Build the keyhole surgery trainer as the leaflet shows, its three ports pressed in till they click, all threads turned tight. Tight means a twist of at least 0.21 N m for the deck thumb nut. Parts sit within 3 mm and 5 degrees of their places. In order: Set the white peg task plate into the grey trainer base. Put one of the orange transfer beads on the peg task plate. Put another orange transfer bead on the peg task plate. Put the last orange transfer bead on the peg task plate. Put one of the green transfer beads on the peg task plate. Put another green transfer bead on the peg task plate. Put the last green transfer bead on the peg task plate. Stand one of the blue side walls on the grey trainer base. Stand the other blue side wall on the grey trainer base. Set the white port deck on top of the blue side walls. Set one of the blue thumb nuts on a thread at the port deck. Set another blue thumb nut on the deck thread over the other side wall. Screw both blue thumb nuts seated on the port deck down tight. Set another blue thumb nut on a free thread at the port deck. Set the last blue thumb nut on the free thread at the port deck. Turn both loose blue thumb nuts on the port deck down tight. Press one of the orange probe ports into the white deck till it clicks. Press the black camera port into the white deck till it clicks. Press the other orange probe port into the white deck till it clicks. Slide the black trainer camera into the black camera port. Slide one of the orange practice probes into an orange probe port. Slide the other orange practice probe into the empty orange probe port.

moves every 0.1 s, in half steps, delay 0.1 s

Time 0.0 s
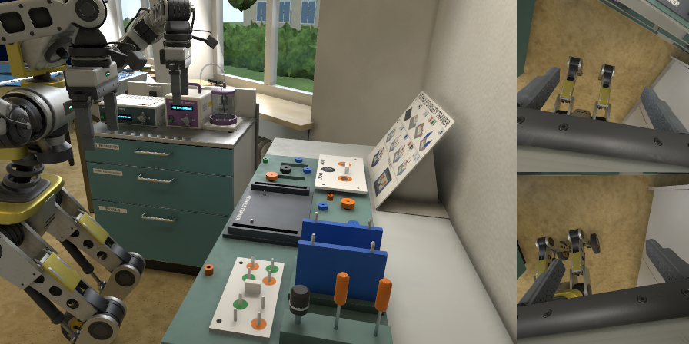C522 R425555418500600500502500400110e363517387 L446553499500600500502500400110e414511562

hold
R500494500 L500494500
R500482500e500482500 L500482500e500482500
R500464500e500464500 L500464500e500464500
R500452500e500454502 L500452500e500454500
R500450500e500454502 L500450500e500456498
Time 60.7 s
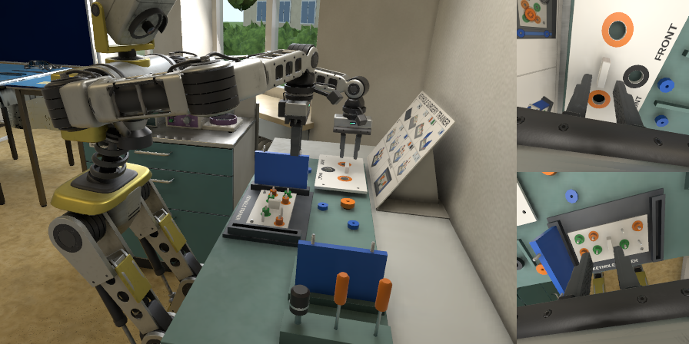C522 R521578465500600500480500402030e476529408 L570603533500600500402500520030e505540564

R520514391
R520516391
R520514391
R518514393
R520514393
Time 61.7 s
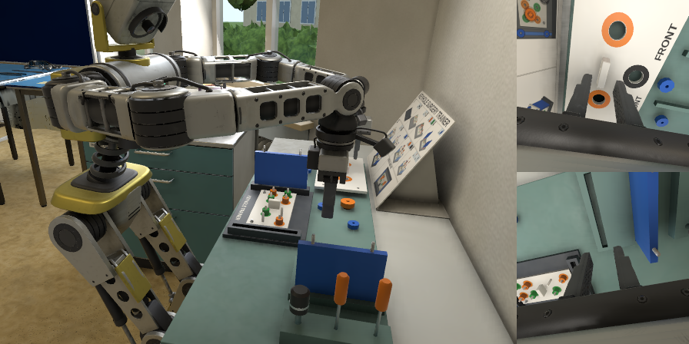C522 R531586406500600500480500402030e463535384 L569603533500600500402500520030e505539564

R513510425
R509506453
R504502481
R501500496
hold
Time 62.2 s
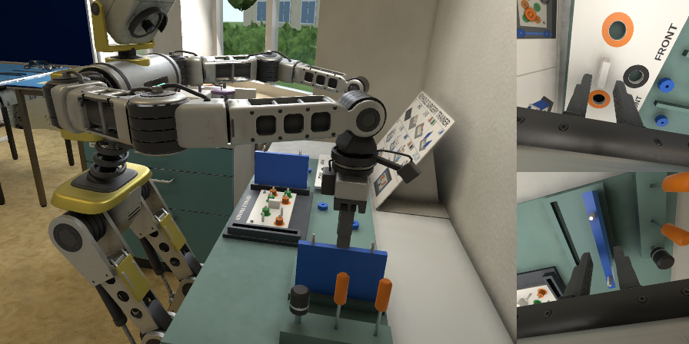C522 R534588389500600500480500402030e462537383 L570603533500600500402500520030e505539564

hold
R502522501
R503546503
R500560502
R500556500
R500542500
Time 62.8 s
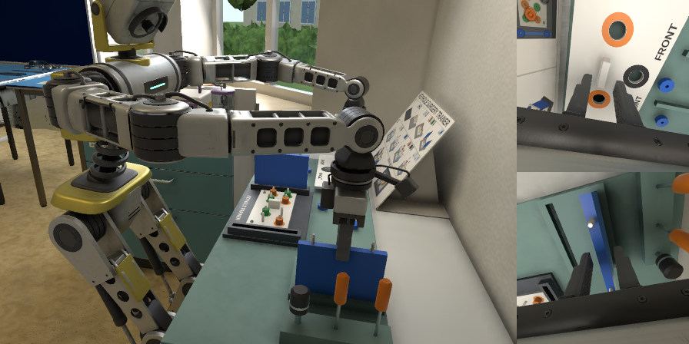C522 R534597389500600500480500402030e462542383 L570603533500600500402500520030e505539564

R500526500
R500512500
R500504500
hold
R500500500500500500470
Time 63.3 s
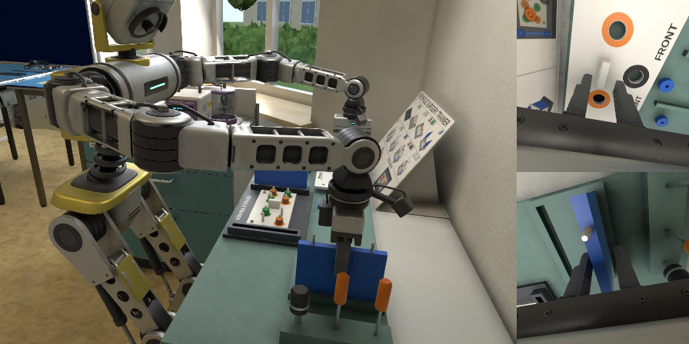C522 R534602389500600500480500402030e463543383 L570603533500600500402500520030e505539564

hold
hold
hold
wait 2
R500480500
R499456502
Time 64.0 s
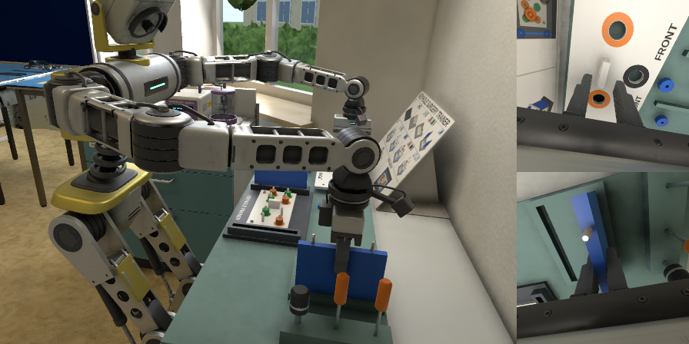C522 R535602389500600500480500402012e463543383 L570603533500600500402500520030e505539564

R493432514
R482424527
R467442551e477466481
R453468573
R447488582
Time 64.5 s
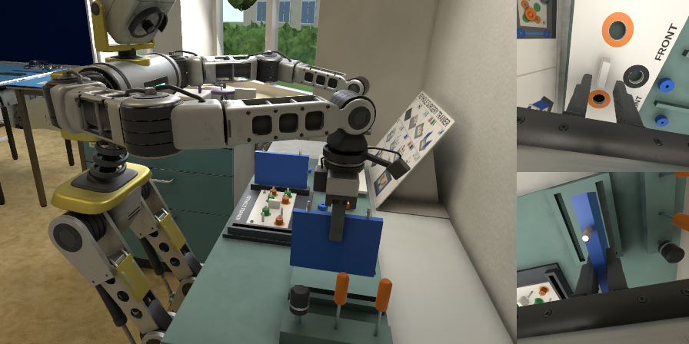C522 R529587397500600500480500402012e458535379 L570603533500600500402500520030e505539564

R446492585
R444494587
R444496587
R444496587
R446496586
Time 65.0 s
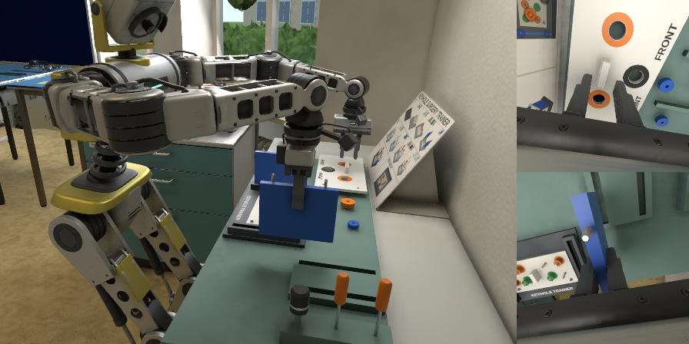C522 R516586418500600500480500402012e456534377 L570603533500600500402500520030e505539564

R448504584
R454516574
R467528551
R482534527e508508506
R492522510
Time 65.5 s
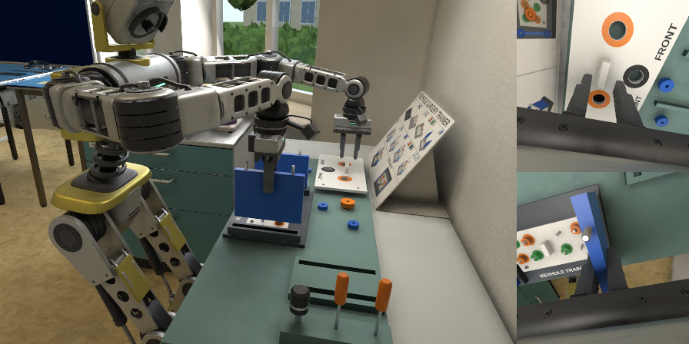C522 R503589437500600500480500402012e459535380 L570603533500600500402500520030e505539564

R499506502
hold
hold
R500506500
R501514498
R500520498
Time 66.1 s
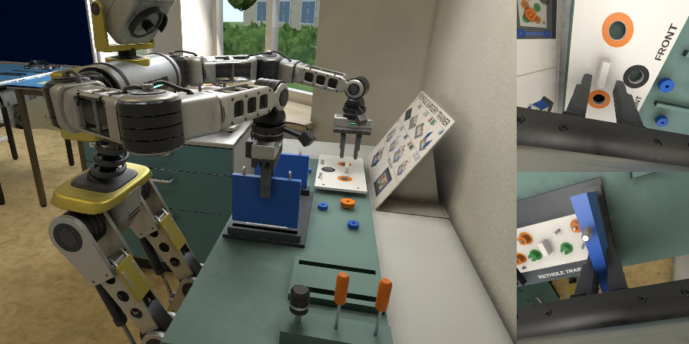C522 R503593439500600500480500402012e460537381 L570603533500600500402500520030e505539564

R500524500
R500526500
R500526500
R500516500
hold
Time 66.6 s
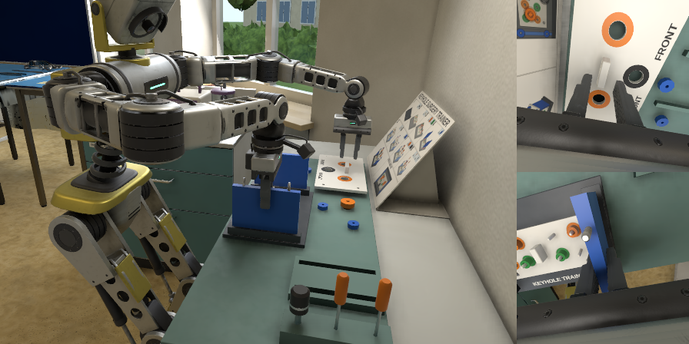C522 R503599439500600500480500402012e460539381 L570603533500600500402500520030e505539564

hold
R500502500500500500514 L500518498
L499534496
L500544498
L500544498
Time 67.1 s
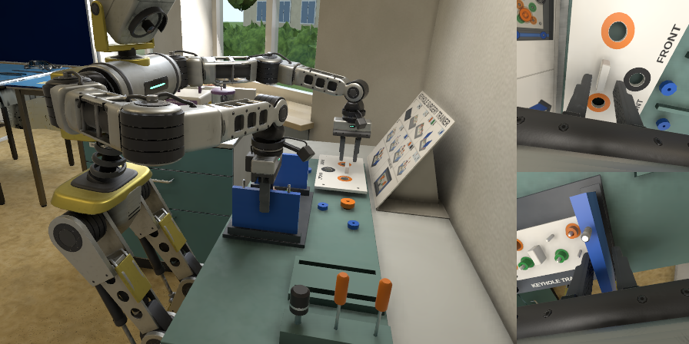C522 R503600439500600500480500402026e460540381 L569608532500600500402500520030e505542563

L500534500
L502522500
hold
hold
hold
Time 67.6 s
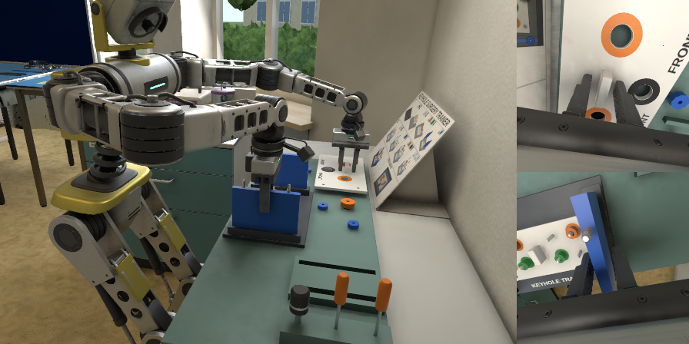C522 R503600439500600500480500402026e460540381 L570614532500600500402500520030e505545562

L500500502500500500470
hold
hold
hold
hold
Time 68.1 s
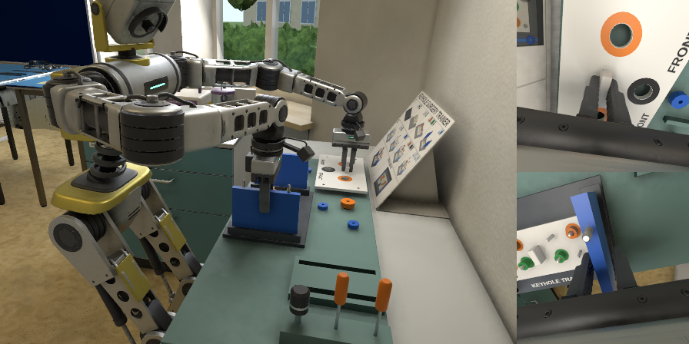C522 R503600439500600500480500402026e460540381 L570614532500600500402500520011e505545562

hold
hold
hold
hold
hold
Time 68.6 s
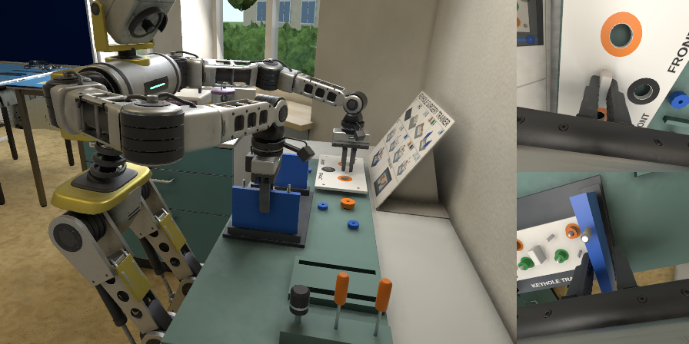C522 R503600439500600500480500402026e460540381 L570614532500600500402500520011e505545562

hold
hold
R500478500 L500476498
R500452500 L498448499
R500424500 L494414493
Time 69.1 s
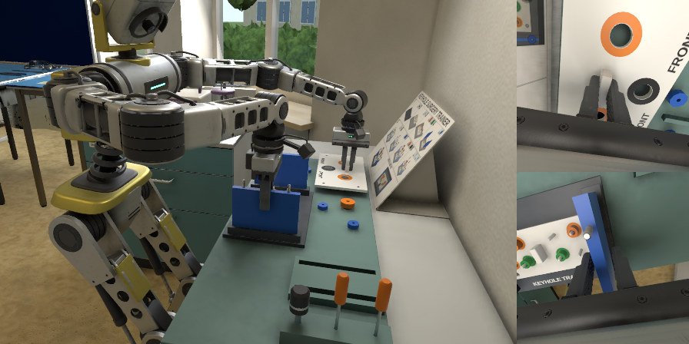C522 R503595439500600500480500402026e460537380 L569610532500600500402500520011e505543563

R501410498 L489394488e496446509
R515416486499506496500 L485386481e497438503
R534436471498514492514 L480390478
R557470452497524486500 L469400464
R573498436494532483500 L458414450
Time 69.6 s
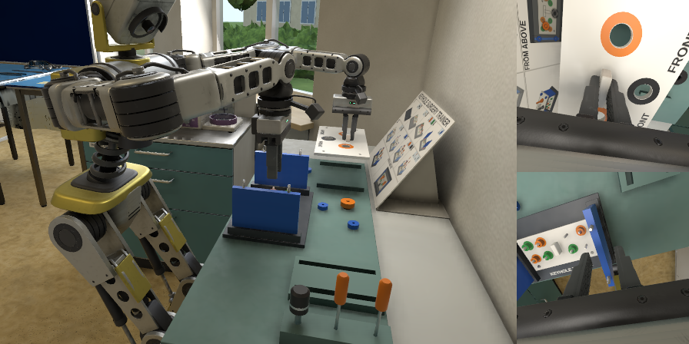C522 R508577434504600499473500404040e459530381 L566584528501600500402501520011e504531565

R582516428492536481500e500500500 L444440435
R584518427490536482500 L433466423
R582518428490534482500 L428484418e500484490
R578520430490534482500 L427490416e502482481
R563516442491528486500 L427494414e504482472
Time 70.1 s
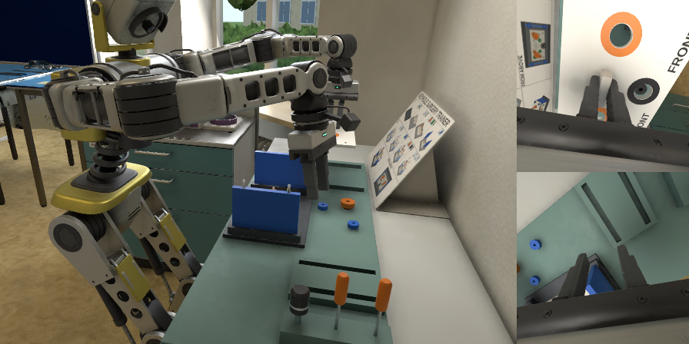C522 R531581414519597486441500419040e460531382 L547573507501600500402501520011e502523563

R546510459491520490500 L427494414e506486466
R526504478494510493500 L427492416e507490461
L427492416e506488455
L427494416e504484448
L427494416e503486444
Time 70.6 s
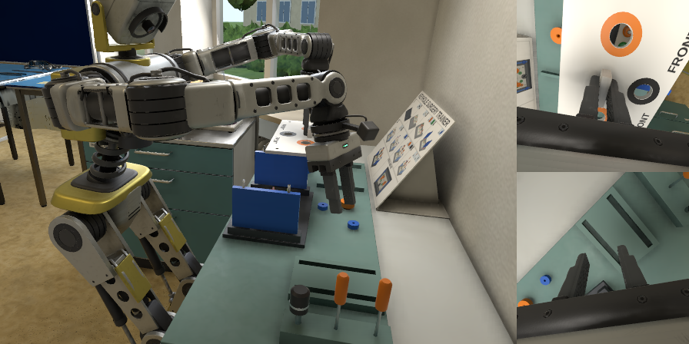C522 R538582408522596480434500425040e462532384 L527572484501600500402500520011e504519552

L430502420e502490440
L436512427e503498442
L453528449e504508456
L473538473e505514476
L489526490e502508491
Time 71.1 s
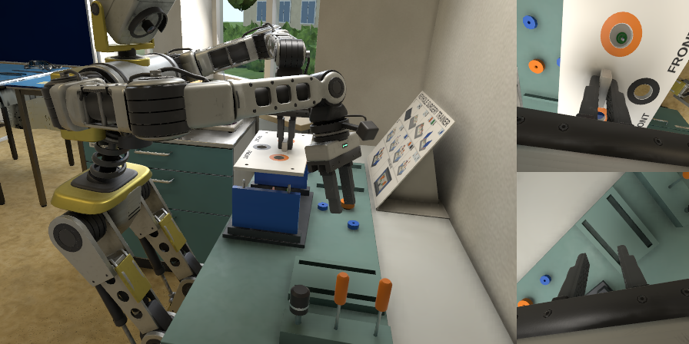C522 R538582408522595480434500425040e462531384 L513577468500600500402500520011e505520540

L498508499
hold
hold
L502504500
L500512498
L500520498
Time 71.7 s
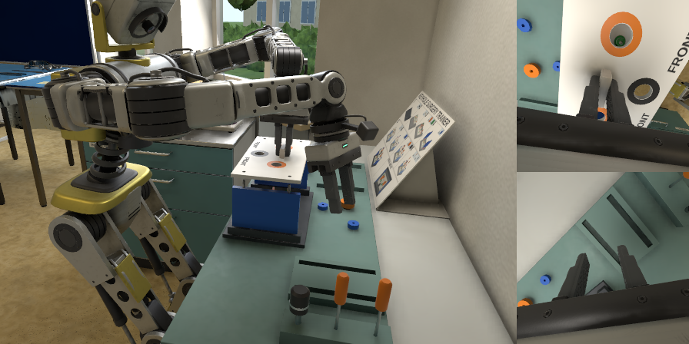C522 R538582408522595480434500425040e462532384 L513579468500600500402500520011e505520539

L500524500
L500526500
L500524500
L498514500
hold
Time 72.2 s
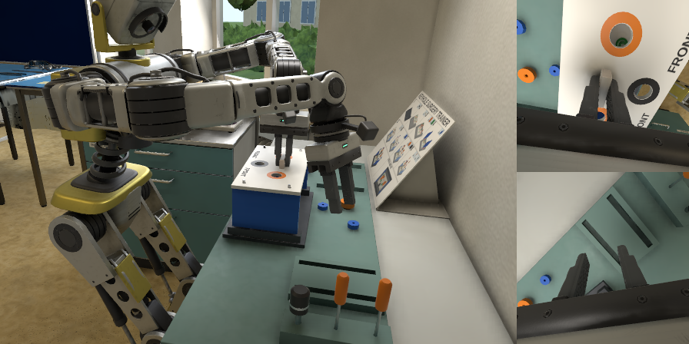C522 R538582408522595480434500425040e462532384 L513586467500600500402500520012e506524539

hold
hold
L500502500500500500515
hold
hold
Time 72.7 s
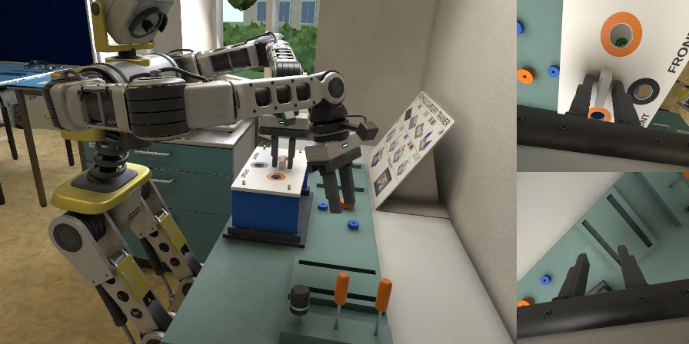C522 R538582408522595480434500425040e462532384 L513586467500600500402500520026e506524539

hold
R504506509 L500488500500502500514
R510514526 L500468502
R521526546 L501452512498510500500
R530538569 L502444528496526501500e494476534
R536544582 L503454547497544503500e494484553
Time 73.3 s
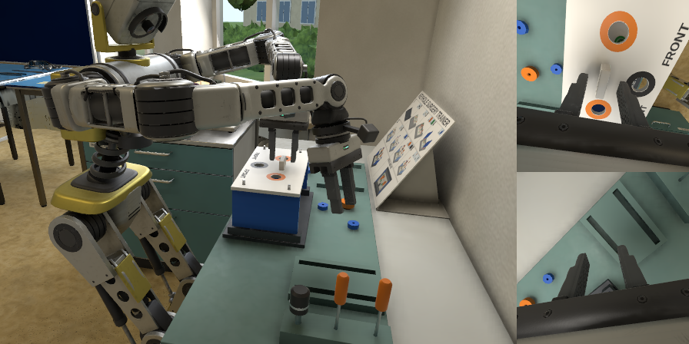C522 R541587415522596480434500425040e468534391 L513579469500600499403500526040e505521543

R536546586 L501476559495556503500e495502567
R538546585 L503494565493560506500e496516571
R538546585 L503502567493562506500
R536546586 L501504567495564505500
R536546584 L500504570495564505500
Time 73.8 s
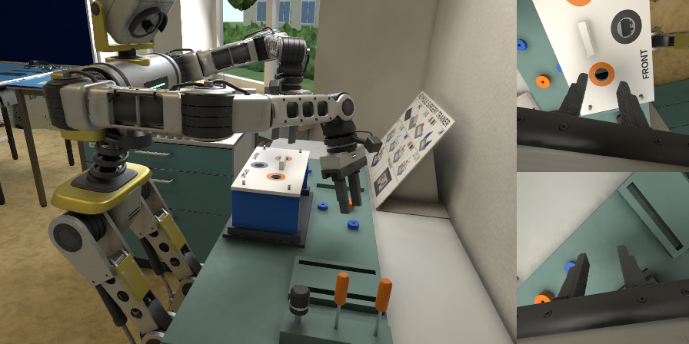C522 R551599438522596480434499425040e479541413 L514574485495600494430500571040e503524561

R532540575 L502502569496564507500
R526530558 L502504569497564507500e483514551
R516518535 L500504560499556506500
R507508513 L500502545499542504500
L501500529499526504500
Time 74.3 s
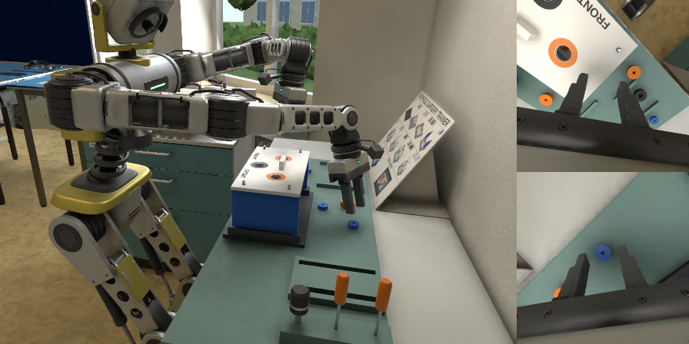C522 R557607453522595480434500425040e482546431 L514575503486599497477500597040e499529574

L501500512500512502500
hold
R500500500500502500500
hold
hold
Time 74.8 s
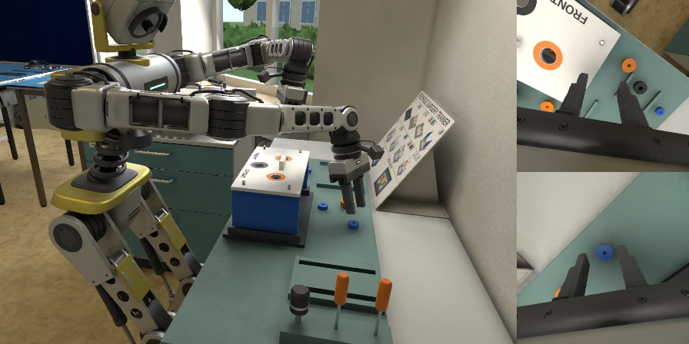C522 R558607453522595480433500425040e482546431 L514575505485599498486500599040e499529574

R500516500
R500534500
R498546500
R498544500
R500534500
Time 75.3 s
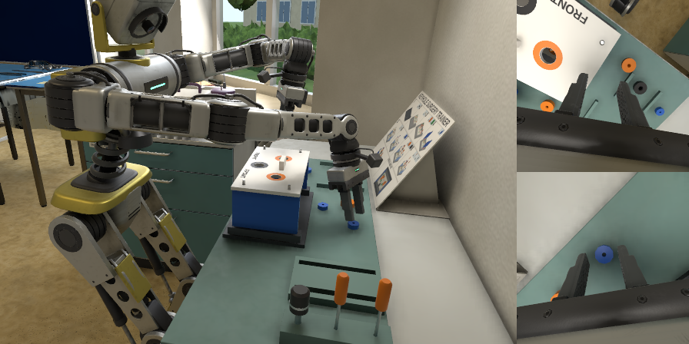C522 R557615453522595480433500426040e481551433 L514575505485599498485500599040e499529574

R500520500
R500510500
hold
hold
R500498500500500500460
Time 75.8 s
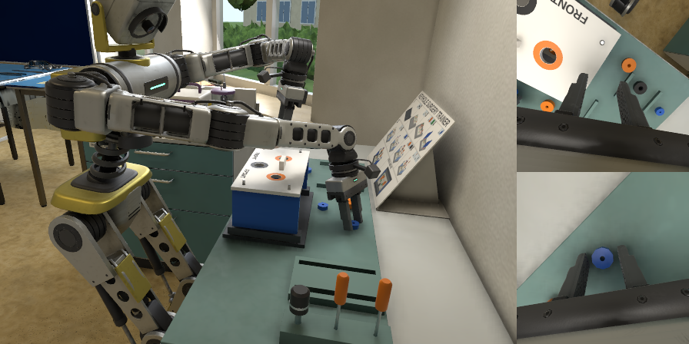C522 R557619453522595480433500426040e481552434 L514575505485599498485500599040e499529574

hold
hold
hold
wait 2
R500476498
R495450497500498500500
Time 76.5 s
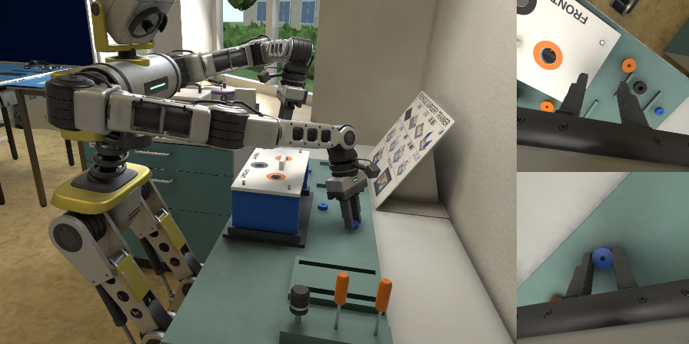C522 R557617453522595480433500426026e481551433 L514575505485599498485500599040e499529574

R477426491502494500500
R457414483502490500500
R438414473500486502500
R428422472500484502500
R423426469500482502500
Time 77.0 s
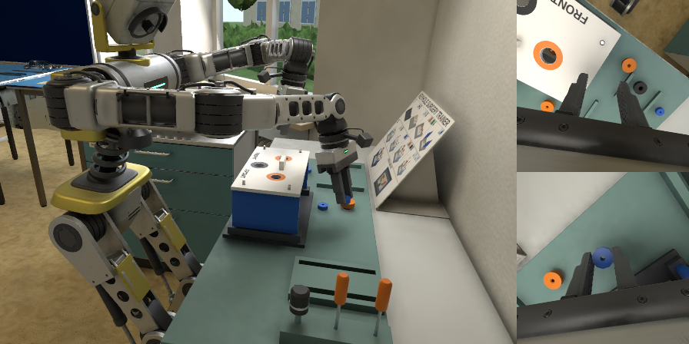C522 R545596448525595483441501419026e478538410 L514575505485599498485500599040e499529574

R420428467499482502500
R419432468500482502500
R418436466500480502500
R416448464500480502500
R419462468499482502500
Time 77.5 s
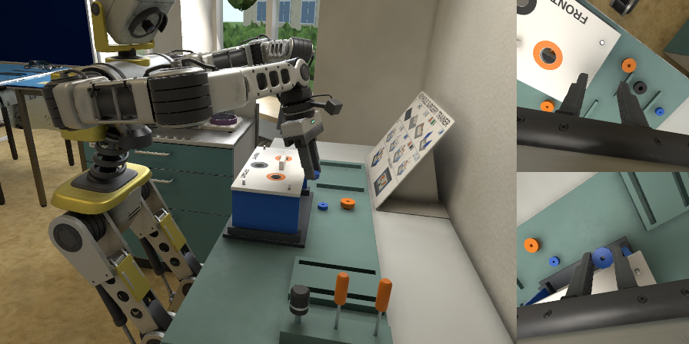C522 R526579440527595487455501411026e468529392 L514575505485599498485500599040e499529574

R441492477499486502500
R466518487500492502500
R484522493
hold
R500500500
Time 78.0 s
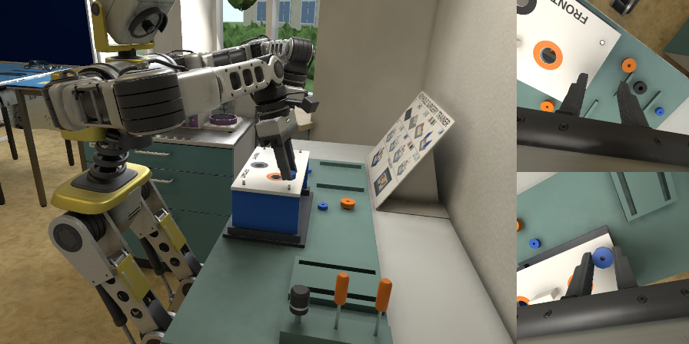C522 R515579436527596489463500407026e459529382 L514575505485599498485500599040e499529574

hold
hold
R500506502
R500514502
R500524502
R500526500
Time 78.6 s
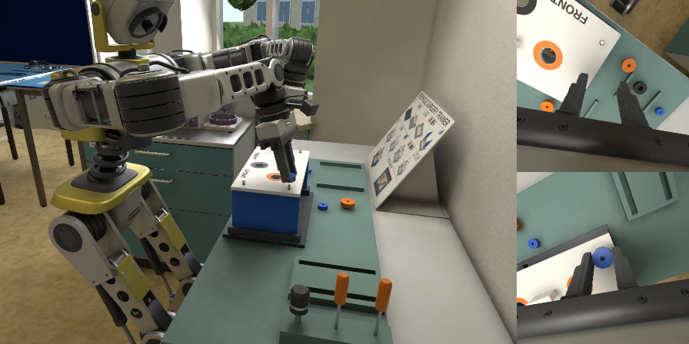C522 R515582436527596489463500407026e460530382 L514575505485599498485500599040e499529574

R500518500
hold
hold
L513500487
L530502470
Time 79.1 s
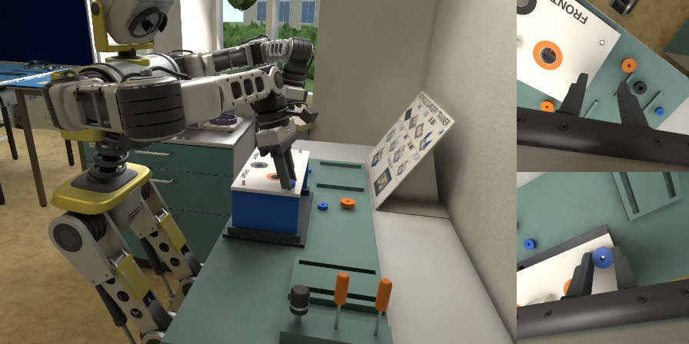C522 R515584436527596489463500407026e460531382 L515575504485599498485500599040e500529573

L548504452
L564504438
L570504430e525494412
L570508430
L563524436
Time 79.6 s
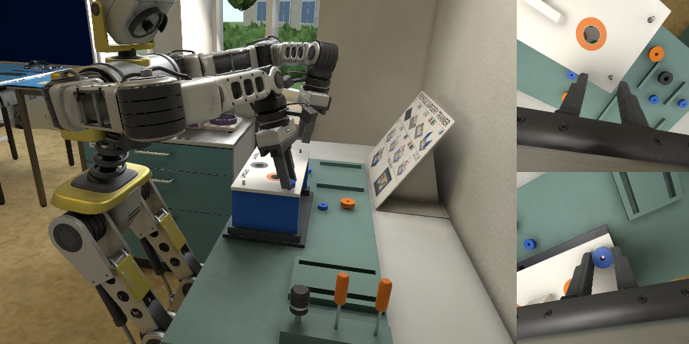C522 R515584436527596489463500407026e460531382 L531576488484599498485500599040e506529553

L555546446
L540570462
L525588476
L519596483e504544472
L515594486e503542477
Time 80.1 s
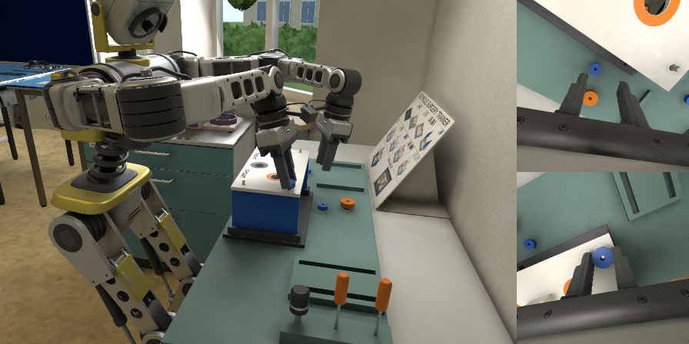C522 R515584436527596489463500407026e460531382 L541595479484599498486499599040e508539539

L510576489e500536482
L505554495
L501528498
hold
hold
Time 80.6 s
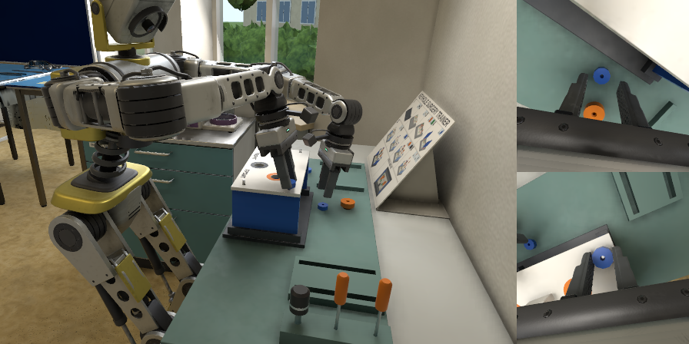C522 R515584436527596489463500407026e460531382 L542608477485599498485500599040e508545536

hold
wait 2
L500516500
L498534500
L498546500
L498544500
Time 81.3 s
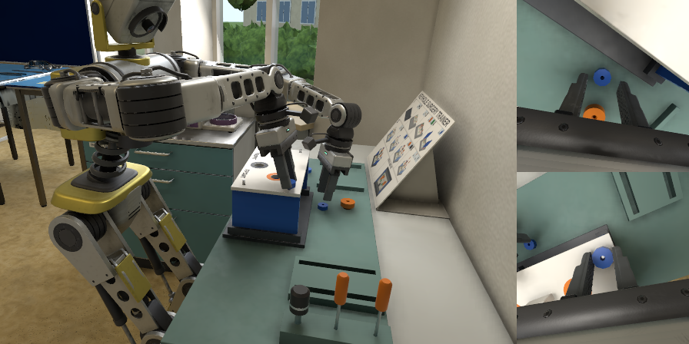C522 R515584436527596489463500407026e460531382 L542612477485599498485500599040e508548535

L500534498
L500522500
hold
hold
L500500500500500500460
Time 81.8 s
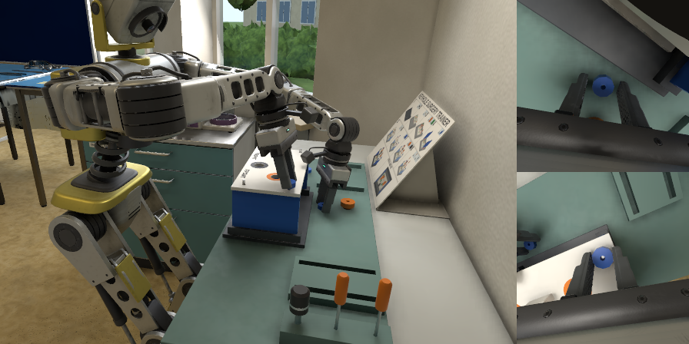C522 R515584436527596489463500407026e460531382 L542619477485599498485500599040e507551535

hold
hold
hold
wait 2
L500476500500498500500
L498448500500496500500
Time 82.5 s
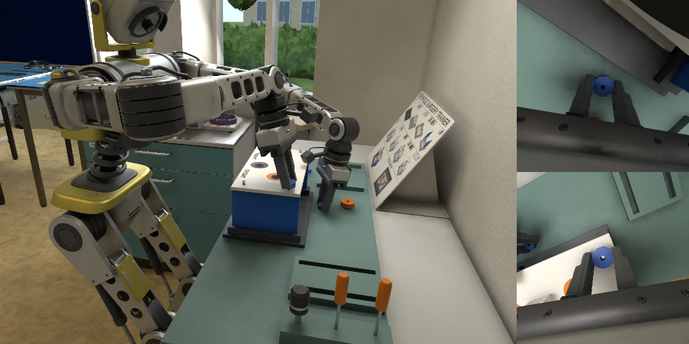C522 R515584436527596489463500407026e460531382 L542619477485599498485500599026e507551535

L497418505500492500500e506452517
L495398505500486500500e504442526
L492388510500478500500e502440526
L488390511500472500500e499446529
L487398515500464502500e495452532
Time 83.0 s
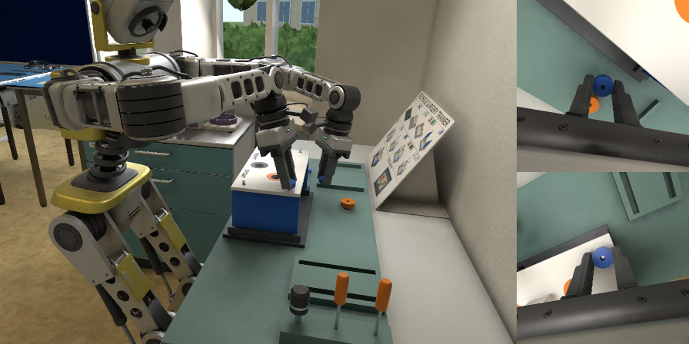C522 R515584436527596489463500407026e460531382 L541597478486599496475500597026e508539540

L486410518500456502500e493452532
L481440523500442500500
L476468528500430500500
L474486531500424502500
L476490530500424502500
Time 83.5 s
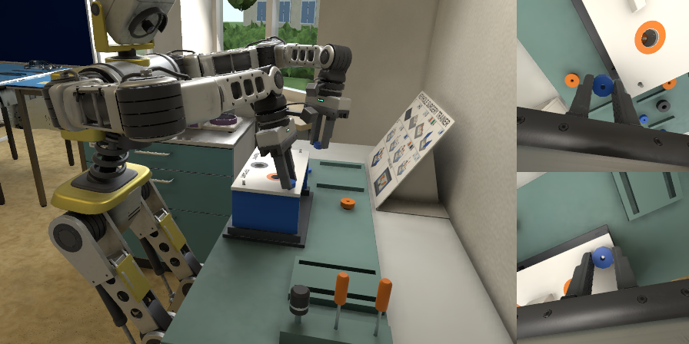C522 R515584436527596489463500407026e460531382 L536577484489599490433500574026e506529552

L476492530500424500500e484484555
L477492532500424500500e480482556
L475496533500424500500e481486550
L478504530500428502500e481492543
L483518523500446502500
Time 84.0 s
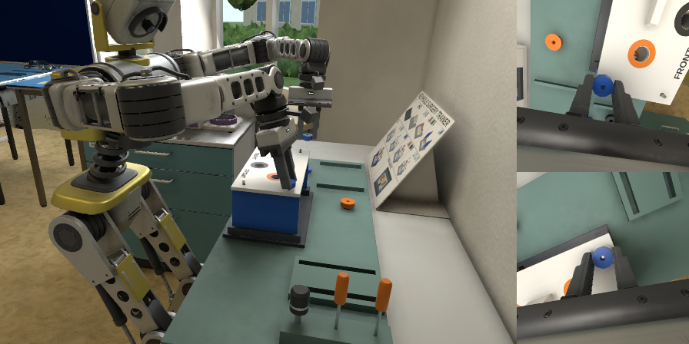C522 R515584436527596489463500407026e460531382 L529575493500599485400501507026e501525569

L491528514500468500500
L496522507500486500500
hold
hold
hold
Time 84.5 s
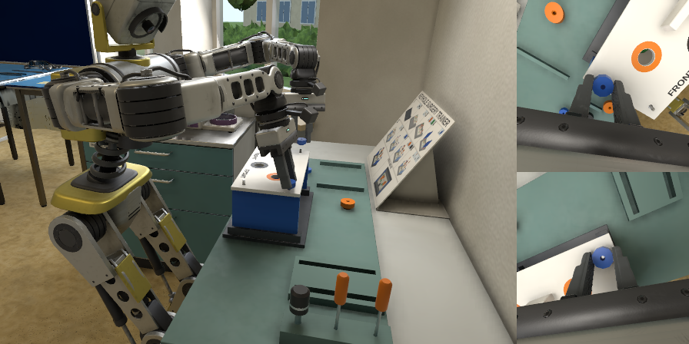C522 R515584436527596489463500407026e460531382 L527579496502599485401500486026e500526572

L500506498
L500514498
L500522498
L500524500
L500518500
hold
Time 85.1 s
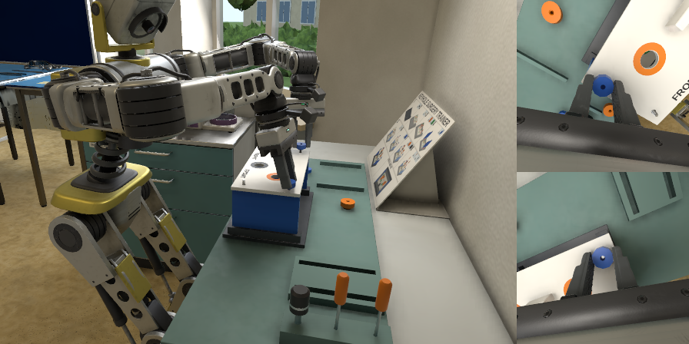C522 R515584436527596489463500407026e460531382 L527584496502599485401500486026e501528571

hold
R500500500500500500512 L500500500500498500512
hold
hold
hold
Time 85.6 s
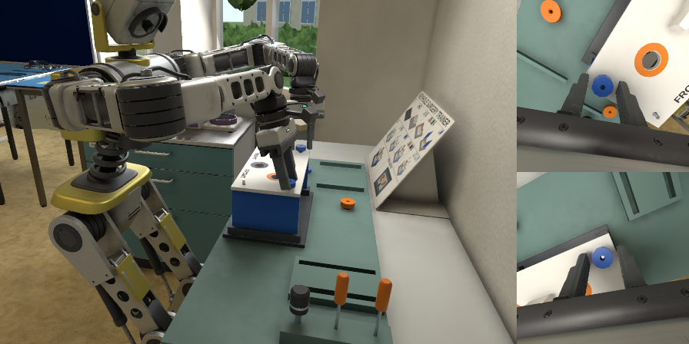C522 R515584436527596489463500407038e460531382 L527584496503599485401500485038e501528571

R500500500501500504500 L500500500502500501500
R500504500511500530500 L500502502515500503500
R502506500521492555495 L500502502528494506495
R502504500514454544500 L501500498522454507500e512478454
R500502500504412518500 L500500498509412504500
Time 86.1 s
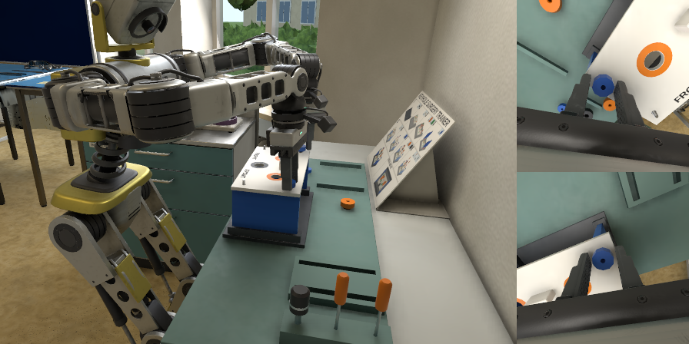C522 R515585436501600500476500403033e464533385 L527585495500600499404499472033e503525564

R498500500500390500500 L499498502502392500500
R500500500500400498483 L499500502500388500500e496486501
R500500498500476500500 L500502500500386500500
R500500500498558500500 L500500498500386500500
R500500500498600500500e500490500 L500500500500386500500e497488497
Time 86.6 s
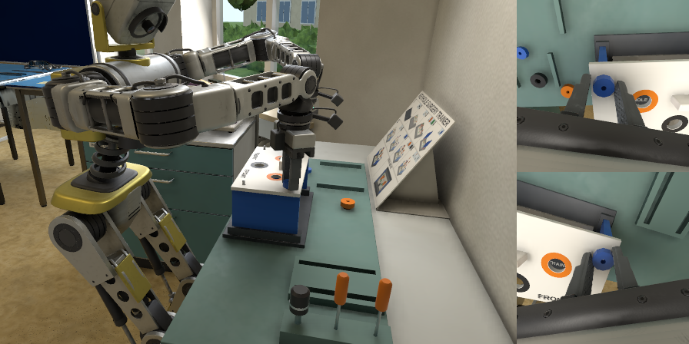C522 R515585436500600500514500401027e464534385 L527585496500600500475500403033e502523563

R500500500500608500500 L500500500500388500500
R500500500500608500500 L500498500500388500500
R500500500500606500500 L500500500500386500500e495484497
R500500500500606500500 L500500500500386500500
R500500500500608500500 L500498500500388500500
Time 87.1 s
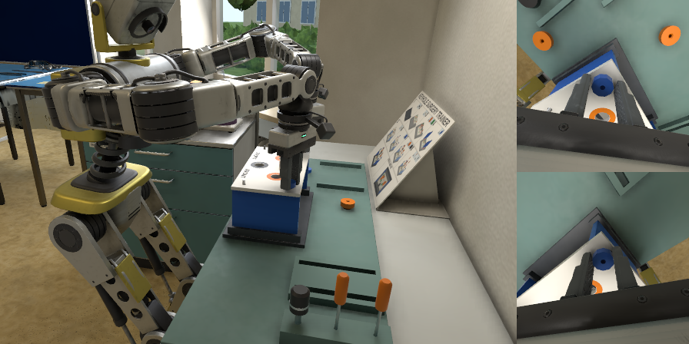C522 R515585436500600500425500434027e464533385 L527584496500600500571500430033e501519562

R500502500500608500500e498488500 L500500500500388500500e497482495
R500502502500608500500 L502500500500402500483
R500502502502608500500 L502500500500478500500
R502502501502608500500 L500502500500560500500
R502502501502608500500 L500502500500600500500e503512503
